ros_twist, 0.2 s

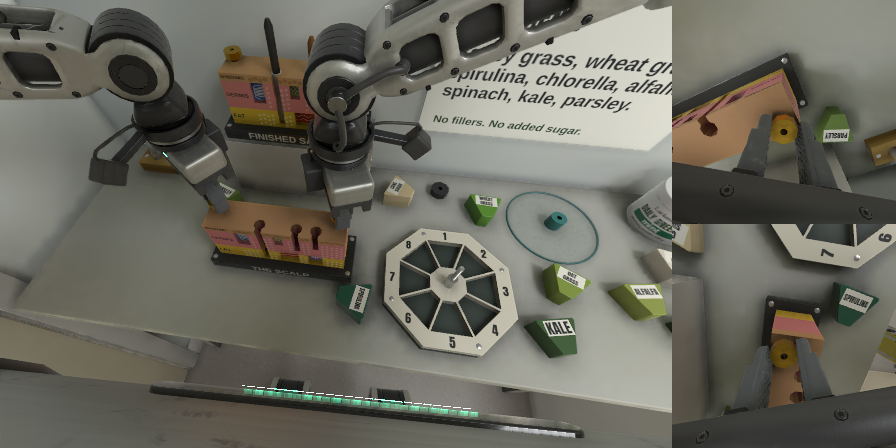R 355 22 133, 0 0 -100, -95 -32 0, 25. L 364 214 133, 0 0 -100, 64 77 0, 25. Base. Head 5 57. Camera 110 6 481, 54 5 -84, 9 -100 0

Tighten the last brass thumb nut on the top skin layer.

right_twist: {linear: {x: 0.000, y: -0.001, z: 0.005}, angular: {x: 0.00, y: 0.00, z: -0.24}}
right_gripper: {position: 0.000}
left_twist: {linear: {x: 0.000, y: 0.002, z: -0.001}, angular: {x: 0.00, y: 0.00, z: -0.24}}
left_gripper: {position: 0.000}
cmd_vel: {linear: {x: 0.000, y: 0.000}, angular: {z: 0.00}}
head: {pan: 0.00, tilt: 0.00}
